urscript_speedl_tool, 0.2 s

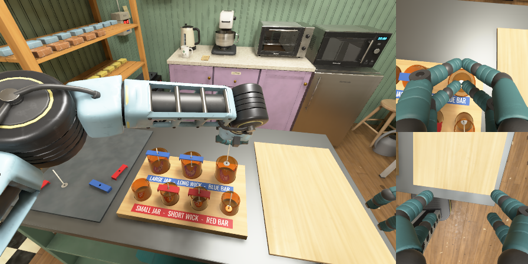R 369 314 160, 0 98 21, 100 0 0, 76, tips 19 -46 131, 19 46 131, -19 46 131, -19 -47 131. L 96 347 416, 4 80 60, 100 1 -8, 0, tips 19 6 130, 19 -7 130, -19 -9 131, -19 7 131. Base. Camera 546, 0 62 78, 100 0 0

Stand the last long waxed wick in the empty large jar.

speedl(in_tool([0.001, -0.004, -0.001, 0.00, 0.00, 0.00]), a=5) # right
rq_move(80) # right
set_thumb([0.000, 0.000, 0.000]) # right
set_index([0.000, 0.000, 0.000]) # right
set_middle([0.000, 0.000, 0.000]) # right
set_ring([0.000, 0.000, 0.000]) # right
speedl(in_tool([-0.094, -0.001, 0.126, 0.00, 0.00, -0.03]), a=5) # left
rq_move(255) # left
set_thumb([0.000, 0.000, 0.000]) # left
set_index([0.000, 0.000, 0.000]) # left
set_middle([0.000, 0.000, 0.000]) # left
set_ring([0.000, 0.000, 0.000]) # left
set_base([0.000, 0.000, 0.00])
